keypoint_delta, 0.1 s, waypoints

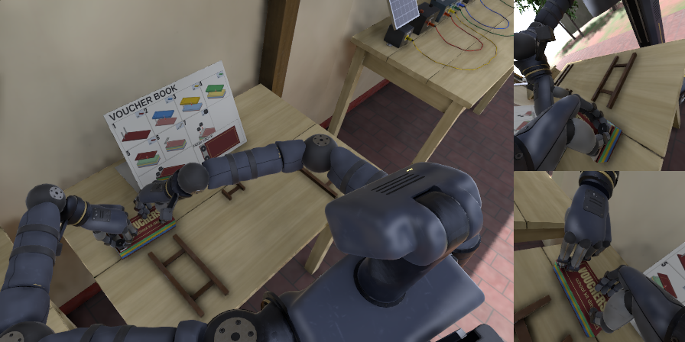R -195 873 526, -6 100 -7, -95 -3 32, 34, tips 14 24 122, 21 71 125, 4 73 124, -12 75 122, -27 77 109. L -265 867 444, 4 100 4, -98 4 -17, 14, tips 17 -31 124, 23 -60 125, 7 -59 125, -10 -41 58, -22 -41 52. Base. Camera 928, 8 77 63, 100 -10 0

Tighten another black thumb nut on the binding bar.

R500524503498499501506500498t501501501i500500500m500499501r500500500l500500500 L497503502513499503488500494t501466485i497518493m499514493r500500499l500500499 B500500500
